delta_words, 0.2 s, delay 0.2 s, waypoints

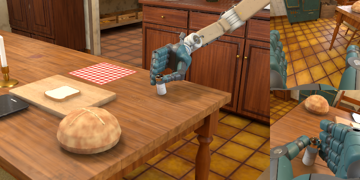R 99 429 1228, -55 27 -79, -84 -25 49, 23, tips 0 -27 180, 43 22 184, 14 22 184, -14 22 184, -43 22 184. L 639 429 704, -88 29 -37, -40 -7 91, 156, tips 0 97 180, 43 -93 183, 14 -93 183, -14 -93 183, -43 -93 183. Camera 1280, 0 37 93, 100 0 0

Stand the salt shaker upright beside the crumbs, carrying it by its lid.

R right 1 down 7 away 3 tipnear 1 cw 2 tipleft 1 close 15t500523491i500489496m500489496r500488495l500489496 L right 0 tipaway 0
